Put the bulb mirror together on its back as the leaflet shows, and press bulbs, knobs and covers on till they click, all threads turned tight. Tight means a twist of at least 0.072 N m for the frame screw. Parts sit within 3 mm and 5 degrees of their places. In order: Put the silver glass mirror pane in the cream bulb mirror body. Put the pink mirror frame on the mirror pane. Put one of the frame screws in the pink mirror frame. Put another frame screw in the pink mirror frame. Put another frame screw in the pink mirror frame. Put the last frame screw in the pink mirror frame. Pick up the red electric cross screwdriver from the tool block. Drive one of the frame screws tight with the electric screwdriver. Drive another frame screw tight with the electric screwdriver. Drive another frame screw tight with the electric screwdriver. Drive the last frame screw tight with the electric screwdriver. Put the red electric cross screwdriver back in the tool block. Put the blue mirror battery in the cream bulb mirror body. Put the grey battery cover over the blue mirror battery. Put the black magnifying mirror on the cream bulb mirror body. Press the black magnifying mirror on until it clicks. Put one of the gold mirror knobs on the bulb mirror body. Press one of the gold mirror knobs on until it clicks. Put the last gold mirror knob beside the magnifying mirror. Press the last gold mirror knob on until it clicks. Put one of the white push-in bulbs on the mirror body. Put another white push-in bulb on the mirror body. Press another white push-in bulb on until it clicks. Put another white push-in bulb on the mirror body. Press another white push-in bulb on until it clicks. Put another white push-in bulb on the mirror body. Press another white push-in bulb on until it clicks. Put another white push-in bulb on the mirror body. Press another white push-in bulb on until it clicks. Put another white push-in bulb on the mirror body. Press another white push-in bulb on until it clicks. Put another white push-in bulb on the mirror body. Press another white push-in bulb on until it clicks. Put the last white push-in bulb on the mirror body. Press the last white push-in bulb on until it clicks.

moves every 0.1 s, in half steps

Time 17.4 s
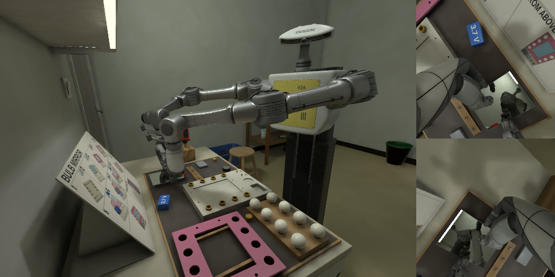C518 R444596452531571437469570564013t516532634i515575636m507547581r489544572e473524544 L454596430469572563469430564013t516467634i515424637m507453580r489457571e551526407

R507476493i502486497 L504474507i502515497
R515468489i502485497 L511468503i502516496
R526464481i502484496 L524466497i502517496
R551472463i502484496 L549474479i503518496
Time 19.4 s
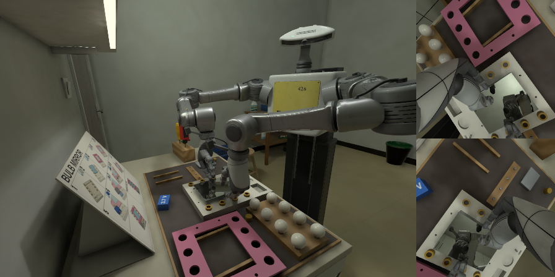C518 R498592417531571437469570564008t516532634i517567635m507547580r489544572e472525513 L510592393469572563468430564009t516467634i516431635m507453580r489457571e600519349

R507498493i502487496 L500496511
Ri502487496
Ri502488496
hold
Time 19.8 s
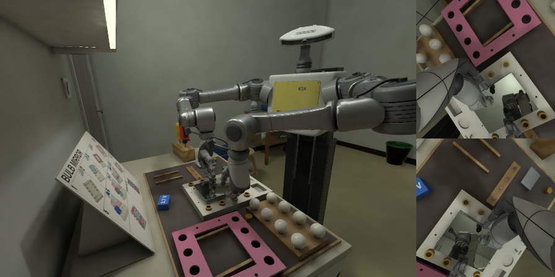C518 R498592417531571437469570564008t516532634i517567635m507547580r489544572e472525513 L510592393469572563468430564009t516467634i516432635m507453580r489457571e600519349

R506500495496500501500 L497502511
R507506496496502504500 L495506513500504506500
R507510496494502505500i501489497 L495510513498504507500i502515496
R507510493 L498510513i502514496
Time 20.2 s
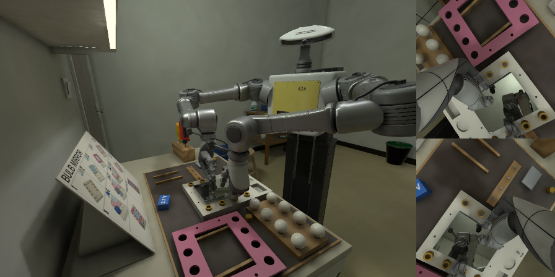C518 R498594417528571436468570564008t516532634i517567635m507547580r489544572e472525513 L510594393469572562471431566008t516467634i516432635m507453580r489457571e600520349

R507508493i501489497 L500508511
R506504495 L498506510
R506502495 L500504508
R506500495i502488496 Li502513496
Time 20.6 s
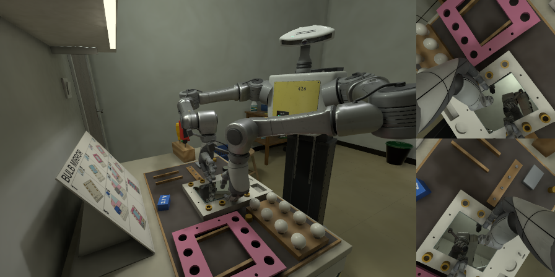C518 R498595417528571436468570564009t516532634i516568636m507547580r489544572e472526513 L510596393468572562471430566008t516467634i517433635m507453580r489457571e600522349

R506500497 L501500507
R504502499 L501500504
R503502500i501490497 L503502503
R503500503 L503500500i501510497
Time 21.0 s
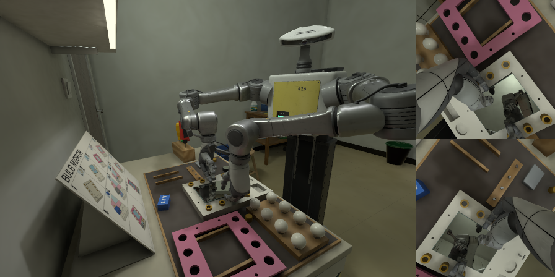C518 R498596418528571435468570563008t516532634i517566635m507547580r489544572e472527514 L510596393468572562471430566006t516467634i517436634m507453580r489457571e601522349

R500496506i501492498 L503496497i501507498
R497492508i500494498 L503492494i501505498
R495484513504500502500i500497499 L506482492496500498500i500501499
R495472515513500505500i499507502 L509470486487500495500i499492502
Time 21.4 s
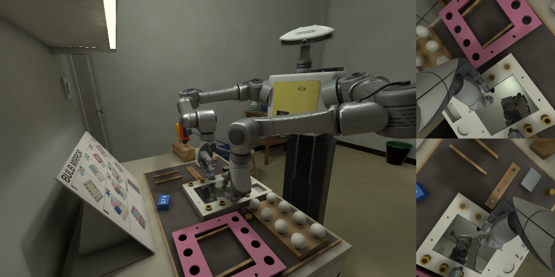C518 R497594420528572437467569565004t516532634i518559633m507547580r489544572e472526516 L511594391469573561471432567003t516467634i518442632m507453580r489457571e602521348

R492458521521502511500i498509503 L512456481480500491500i498490503
R489448527526502514500i499508502 L515448472474500486500i499491503
R488446531529500514500 L517446471471498486500i499495501
R488450531529500514500i500502500 L515450472471498486500
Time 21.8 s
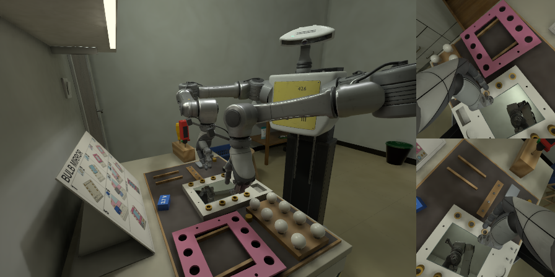C518 R494585426520585451462553576009t516532634i517567635m507547581r489544572e472516512 L514585384475585546465447578008t516467634i517432635m507453580r489457571e600512350

R491462522524500511500 L511462479478500488500
R497480511 L507480490489500494500e484480509
Le493490504
hold
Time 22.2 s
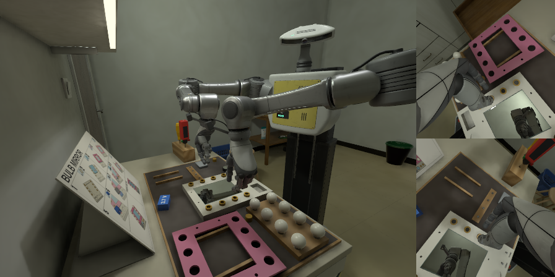C518 R493581428517589457461546580009t516532634i517568635m507547581r489544572e473511509 L515581382478589540463455581009t516467634i517432635m507453580r489457571e598506351

L501500501
hold
hold
R501500501 L499500501
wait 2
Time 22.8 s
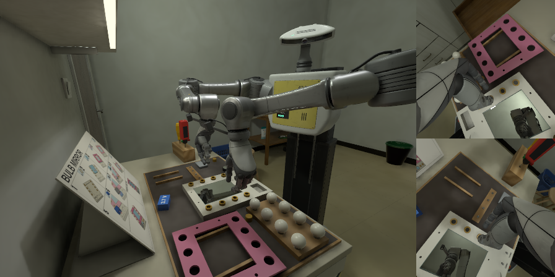C518 R493582429517589457461546580009t516532634i517568635m507547581r489544572e473512509 L515582382478589540463455581009t516467634i517432635m507453580r489457571e597506351

hold
hold
Rt499496501i499507502
Rt497483503i498521503
Rt495469501i499535501
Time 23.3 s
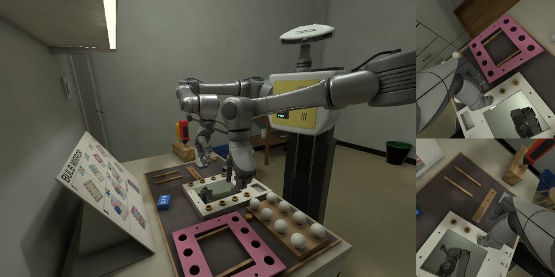C518 R493582429517589457461546580026t514522637i515582638m507547581r489544572e473512509 L515582382478589540463455581009t516467634i517432635m507453580r489457571e597506351

Rt494464498i500535497
Rt496473496i501524496
hold
hold
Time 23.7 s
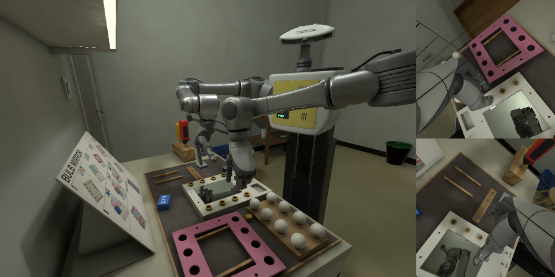C518 R493582429517589457461546580073t509490633i516611635m507547580r489544572e473512509 L515582382478589540463455581009t516467634i517432635m507453580r489457571e597506351

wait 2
Lt499505501i500493502m500500504
Lt497517503i499479503m499496523
Lt495532501i505466501m498472545
Lt494536498i506466498m498450548
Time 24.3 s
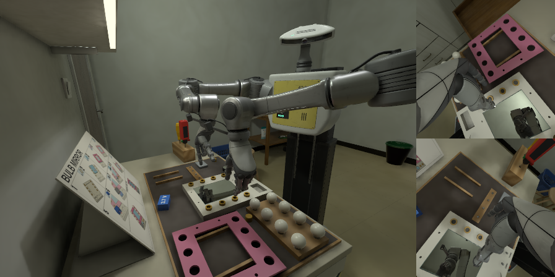C518 R493582429517589457461546580073t509490633i516611635m507547580r489544572e473512509 L515582382478589540463455581037t513483637i517411638m506448605r489457571e597506351

Lt496527496i506476496m500448530
Li506489498m502459510
Li504496499m502479501
hold
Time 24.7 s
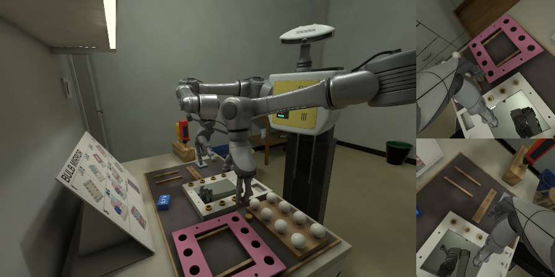C518 R493582429517589457461546580073t509490633i516611635m507547580r489544572e473512509 L515582382478589540463455581103t509509633i524388635m506393636r489457571e597506351

R501498504501500501500t501504501i500498501 L503500500500502500500t500497501i500504501m501503500
R494500514500496503500t501507501i500494501 L505502487497506500500t501493501i500507501m500508500
R486502526501492504500t502510501i500491501 L508506473496510501500t502490501i500510501m500511500
R482504531501480510500t502510500i500490500 L508508471494520503500t502489500i500510500m500511500
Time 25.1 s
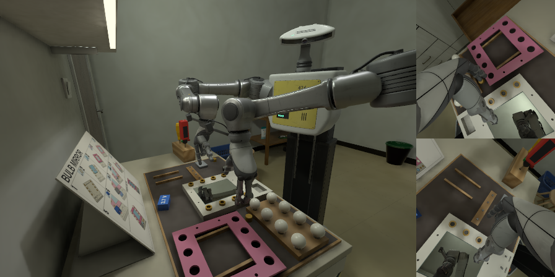C518 R492582430517589458459545579065t509495634i516607636m507547580r489544572e472511512 L515582380479590539465456583095t509505634i525393636m507394636r489457571e599506351

R485504528504470516500t502510500i500490500 L506508475491530503500t501491500i500510500m500511500
R485504525504466519500t502510497i500490496 L506504475489536502500t501491500i500509500m500505500
R485502525504466519500t502510494i500490493 L506504475489538505500t501496500i500502500m500505500
R485502525502464517500t503510491i500490490 L508506476489538505500i500502500
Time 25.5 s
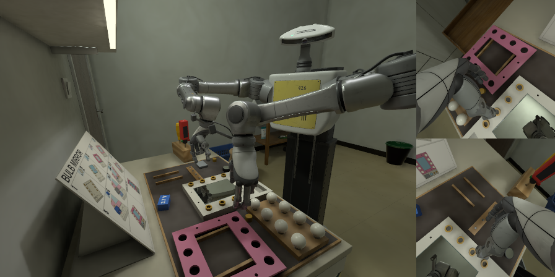C518 R488583436516592463439538569045t512508633i516592634m507547580r489544572e472508516 L516584374486592538485461591071t511493634i525406636m507405636r489457571e602507349

R488504525502464517500t502509490i500491491 L508506476487536504500t500498500i500502500
R486504526504464519500t502510494i500490495 L506506478489536505500t500498500
R486502526504466519500t502509497i501490498 L506506478489536505500e522504491
R486502526502466520500i501489500 L508506476490538504500t500495500m500504500r500500499e520500492
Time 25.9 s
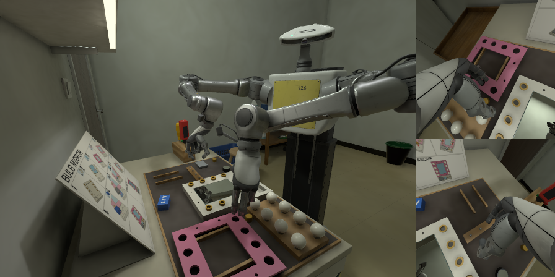C518 R484584442513594470417527549024t515522622i517578624m507547580r489544572e472506522 L518586368494595532514469594067t512491634i525408636m507408636r489457571e607508347

R488502525502464520500t501504500i502489500 L506504478490538504500t500500499i500499500m500501500r500500501e519498494
R486502526504464519500t500503500i501489500 L505506476489538505500t500499500m500501500r500500501
R485504525502466517500t501504500i501495500e503486527 L506506478489536505500t500501500i500501500m500498500r500500501
R485504525502466517500t501506500i500496500 L508508476487536504500i500501499
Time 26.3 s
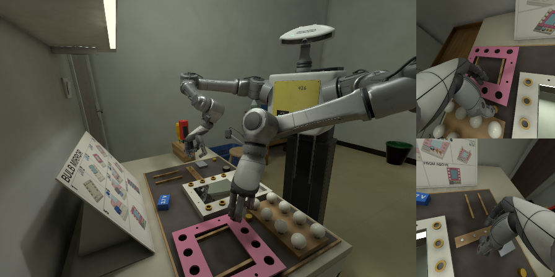C518 R481585447507596474404514526013t516527622i518566624m507547580r489544572e472503528 L519588363500597525540477589065t512489634i525407636m507409636r489457572e612508345

R486504526504464519500t501508500 L508508476489536505500r500500499
R489504527504464519500t501505500 L506508478490538504500
R488504525501466518500t501505500 L506508478490538504500
R486506526502466517500t500501499i500498499 L508508479490536504500
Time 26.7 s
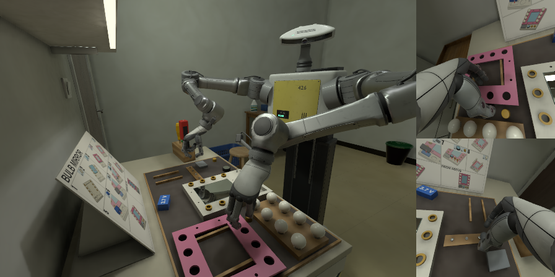C518 R477587453501597477400501501005t517534622i518565624m507547580r489544572e473501537 L520590358503599517564485576065t512489634i525408635m507408636r489457571e617509343

R486508526502466517500t500505498i501494497m500500498r500500498 L508510479489536505500
R488508525502464517500t500502500i500499500m499500500r500500499 L508510479489536505500
R489510527501464518500t500503500i500498499m500500499 L508512479489536505500
R488510525502464520500t500505499i501495498m500500498r500500498 L508514479490536504500e520502495
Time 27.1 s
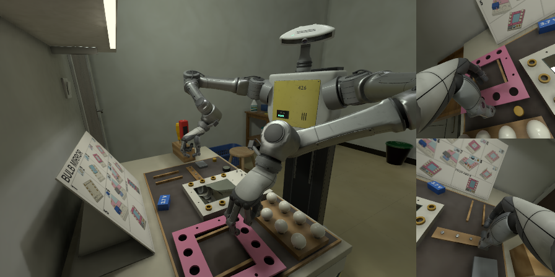C518 R474589458495597478404489475001t518537622i519562623m506547579r489544571e475500547 L521592353504600507582493557065t512489634i525408635m507408636r489457571e623510342

R489514524502466517500t500499501i500501501m500500501r500500501 L508516482490536504500e514502498
R492518518501476513500t500499501 L505518487493528504500
R497522514501486507500i499505502 L506520492496516501500
R498512507500494503500 L504512496499506501500
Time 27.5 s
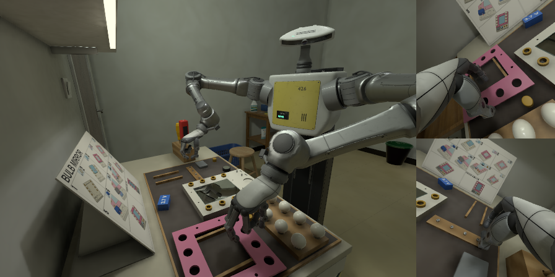C518 R472593462489597478412481458001t518538622i519563624m507547580r489544571e477502553 L522596350503600501592497540065t512489634i525408635m507408636r489457571e625511341

hold
hold
hold
hold
